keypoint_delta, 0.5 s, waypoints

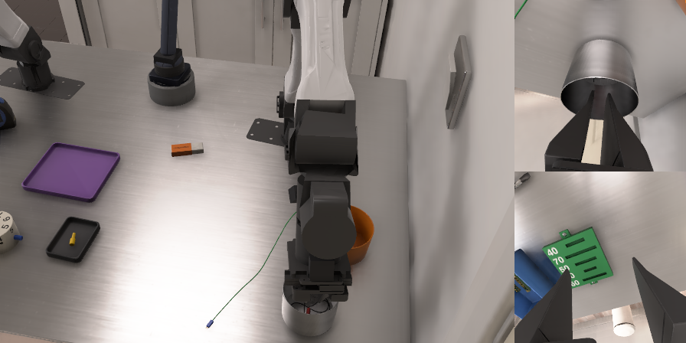R -587 574 691, -1 100 -4, 93 0 -36, 75. L 80 647 426, 1 93 -36, 100 -1 -1, 16. Camera 701, 0 69 72, 100 0 0

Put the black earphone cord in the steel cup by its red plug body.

R500500500 L500419520546498494457500495
